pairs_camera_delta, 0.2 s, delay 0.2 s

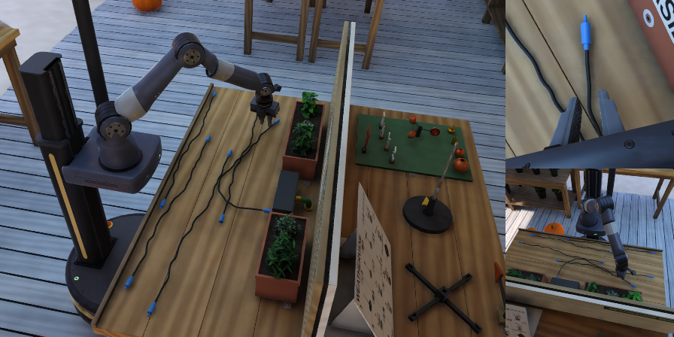R 55 -194 1959, 7 56 82, 92 29 -28, 24. Base. Camera 1222, 3 -74 -67

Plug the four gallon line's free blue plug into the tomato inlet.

position x=+37 y=-35 z=+43 rotation rx=-0.6 ry=+8.9 rz=+8.3 | base forward=+0 left=+0 turn_left=+0.0
